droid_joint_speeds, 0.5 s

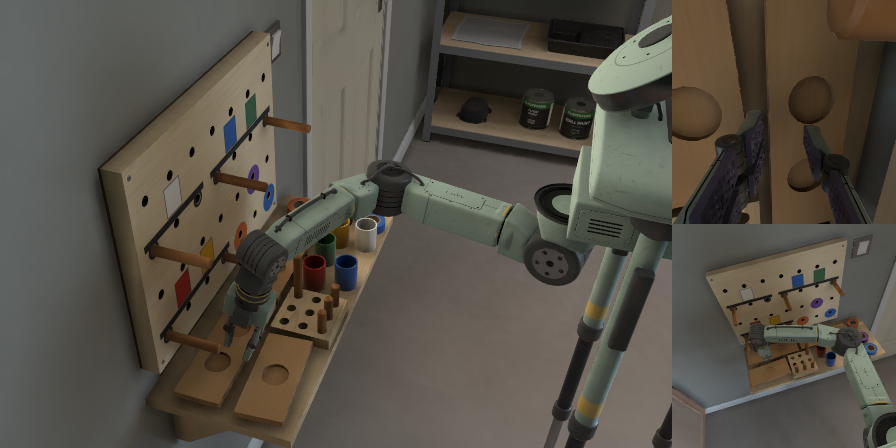R joints 13 94 -84 87 80 -93 -18, 778 282 75, 24 -1 -97, 97 1 24, 34. Torso joints 568. Base. Camera 311 1156 1100, 24 -76 -60, -95 -31 2

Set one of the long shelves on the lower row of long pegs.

[-0.16, -0.06, 0.03, -0.36, 0.15, -0.08, -0.19, 0.72, 0.000, 0.000, 0.000, 0.000]
